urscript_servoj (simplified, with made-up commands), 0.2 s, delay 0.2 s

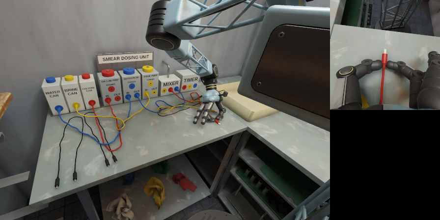R joints -6 108 -59 87 -106 -79 26, 412 -312 808, -55 26 -79, 28 95 11, 8, tips 0 -18 157, 30 116 164, 0 13 160, -30 120 160. Torso joints 803. Camera 119 391 1332, 59 -58 -56, -67 -74 7
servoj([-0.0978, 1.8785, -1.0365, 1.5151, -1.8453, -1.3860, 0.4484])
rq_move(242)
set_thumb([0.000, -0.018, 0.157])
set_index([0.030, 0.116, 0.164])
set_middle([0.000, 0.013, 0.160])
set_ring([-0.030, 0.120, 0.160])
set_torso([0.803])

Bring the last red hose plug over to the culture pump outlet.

servoj([-0.1072, 1.8654, -1.0444, 1.5374, -1.8519, -1.3951, 0.4369])
rq_move(255)
set_thumb([0.000, -0.009, 0.153])
set_index([0.030, 0.105, 0.171])
set_middle([0.000, -0.001, 0.152])
set_ring([-0.030, 0.111, 0.167])
